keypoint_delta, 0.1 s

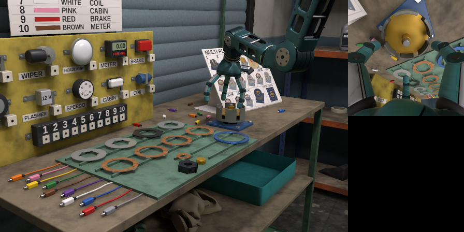R 188 313 1395, -16 99 -4, -14 -6 -99, 121, tips 0 -70 153, 60 35 153, -59 34 152. Base. Camera 414, 0 26 97, 100 -1 0

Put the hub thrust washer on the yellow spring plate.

R492488483496500482507501514t500504500i490494500m511494500
